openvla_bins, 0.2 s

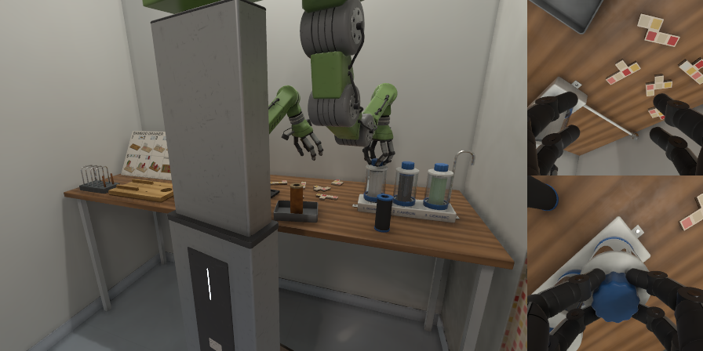R 452 -54 1095, 3 95 31, -48 -25 84, 18, tips 20 -16 144, 18 18 145, -18 20 146, -18 -19 145. L 198 -95 1156, 41 81 42, -40 -25 88, 72, tips 19 44 146, 18 -44 147, -18 -44 147, -18 44 146. Base. Camera 482, -3 -96 -29

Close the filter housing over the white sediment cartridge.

127 128 129 131 209 152 7 127 128 129 129 128 128 129 128 129 129 129 128 128 128 128 128 128 128 146 128 128 128 128 128 128 128 128 128 128 128 128 128 128 128
